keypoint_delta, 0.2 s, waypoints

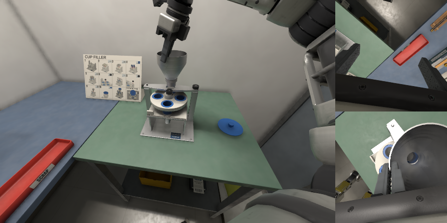R -11 111 433, -30 94 16, 48 0 88, 4. L -262 -17 77, 0 100 0, -93 0 -37, 110. Base. Head -22 40. Camera 458, 0 64 77, 100 0 0

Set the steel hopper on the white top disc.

R499504499502500505498499497 L501500500 B500500500
